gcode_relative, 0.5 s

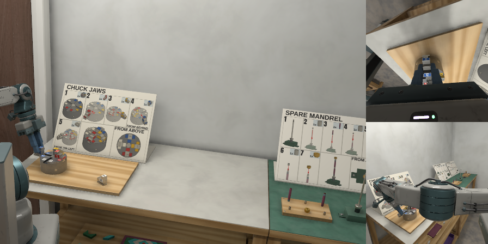R 658 -16 87, -18 -30 -93, 85 -53 0, 18. Camera -964 -232 799, 92 -20 -34, -18 -98 7

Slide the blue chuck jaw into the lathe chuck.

G91 G1 X-1.2 Y-3.6 Z1.0 A0.0 B0.0 C0.0 S0.0
